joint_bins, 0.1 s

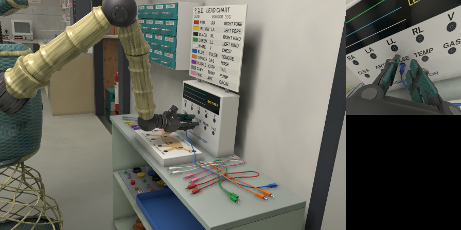R joints 136 26 0 124 161 -66 24, 806 -327 881, 99 6 -15, -4 -79 -62, 27. Torso joints 498. Base. Camera 56 -1498 1328, 47 84 -29, 88 -47 4

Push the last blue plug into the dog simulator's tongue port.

136 129 123 136 127 129 126 61 128 128 128 128
